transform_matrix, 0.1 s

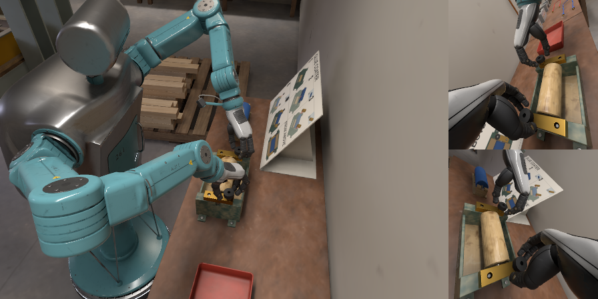R 504 -92 113, -1 -1 -100, 77 64 -1, 35, tips 15 22 125, 24 71 126, 6 71 126. L 504 82 114, -1 0 -100, -72 69 1, 34, tips 16 -22 124, 24 -71 125, 6 -72 125. Base. Camera 581 -613 767, -13 72 -68, 98 19 2
right matrix: -0.637 0.771 -0.006 0.504 0.771 0.637 -0.007 -0.092 -0.002 -0.009 -1.000 0.113; gripper: 0.035; thumb: 0.015 0.022 0.125; index: 0.024 0.071 0.126; middle: 0.006 0.071 0.126
left matrix: -0.694 -0.720 -0.008 0.504 -0.720 0.694 0.002 0.082 0.004 0.007 -1.000 0.114; gripper: 0.034; thumb: 0.016 -0.022 0.124; index: 0.024 -0.071 0.125; middle: 0.006 -0.072 0.125
base: 0.000 0.000 0.000

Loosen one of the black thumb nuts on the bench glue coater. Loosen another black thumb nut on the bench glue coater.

right matrix: -0.360 0.933 -0.002 0.506 0.933 0.360 0.001 -0.091 0.002 -0.001 -1.000 0.114; index: 0.024 0.072 0.126
left matrix: -0.878 -0.478 -0.001 0.505 -0.478 0.878 -0.002 0.082 0.002 -0.001 -1.000 0.115
